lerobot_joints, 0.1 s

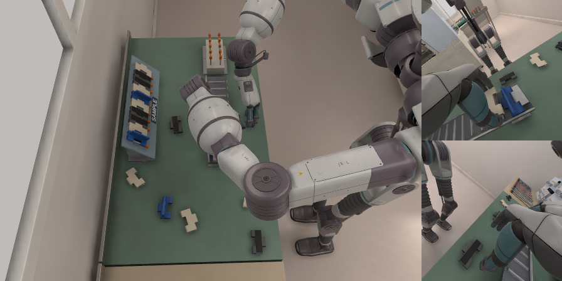R joints 100 65 -114 121 108 -45 -59, 458 -197 97, 0 -2 -100, -15 99 -2, 94, tips 22 0 153, 30 115 155, 6 115 155. L joints 94 15 -98 85 114 -91 -112, 567 -70 125, 8 1 -100, 100 0 8, 76, tips 22 -8 153, 30 -104 155, 6 -105 154. Torso joints 548. Base. Camera 649 669 1282, -3 -53 -85, -100 3 1
{"right_j1.pos": 99.7, "right_j2.pos": 65.2, "right_j3.pos": -113.7, "right_j4.pos": 120.6, "right_j5.pos": 108.4, "right_j6.pos": -44.8, "right_j7.pos": -59.3, "right_grip.pos": 79, "right_thumb_x.pos": 21.7, "right_thumb_y.pos": 0.3, "right_thumb_z.pos": 153.4, "right_index_x.pos": 29.5, "right_index_y.pos": 115.0, "right_index_z.pos": 154.8, "right_middle_x.pos": 5.6, "right_middle_y.pos": 115.3, "right_middle_z.pos": 154.8, "left_j1.pos": 94.0, "left_j2.pos": 15.4, "left_j3.pos": -98.4, "left_j4.pos": 84.9, "left_j5.pos": 113.6, "left_j6.pos": -90.9, "left_j7.pos": -111.6, "left_grip.pos": 64, "left_thumb_x.pos": 21.6, "left_thumb_y.pos": -8.3, "left_thumb_z.pos": 153.3, "left_index_x.pos": 29.8, "left_index_y.pos": -104.5, "left_index_z.pos": 154.6, "left_middle_x.pos": 5.6, "left_middle_y.pos": -105.3, "left_middle_z.pos": 154.3, "t1.pos": 548.2, "forward.pos": 0.0, "left.pos": 0.0, "turn_left.pos": 0.0}

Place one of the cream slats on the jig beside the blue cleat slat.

{"right_j1.pos": 99.1, "right_j2.pos": 69.5, "right_j3.pos": -115.5, "right_j4.pos": 123.1, "right_j5.pos": 103.2, "right_j6.pos": -39.6, "right_j7.pos": -51.2, "right_grip.pos": 79, "right_thumb_x.pos": 22.0, "right_thumb_y.pos": 0.8, "right_thumb_z.pos": 153.3, "right_index_x.pos": 29.4, "right_index_y.pos": 115.6, "right_index_z.pos": 154.7, "right_middle_x.pos": 5.6, "right_middle_y.pos": 115.1, "right_middle_z.pos": 154.8, "left_j1.pos": 93.2, "left_j2.pos": 15.5, "left_j3.pos": -98.6, "left_j4.pos": 84.8, "left_j5.pos": 112.9, "left_j6.pos": -90.0, "left_j7.pos": -112.0, "left_grip.pos": 51, "left_thumb_x.pos": 22.6, "left_thumb_y.pos": -33.3, "left_thumb_z.pos": 151.3, "left_index_x.pos": 29.6, "left_index_y.pos": -87.4, "left_index_z.pos": 153.5, "left_middle_x.pos": 5.7, "left_middle_y.pos": -96.4, "left_middle_z.pos": 153.2, "t1.pos": 548.7, "forward.pos": 0.0, "left.pos": 0.0, "turn_left.pos": 0.0}
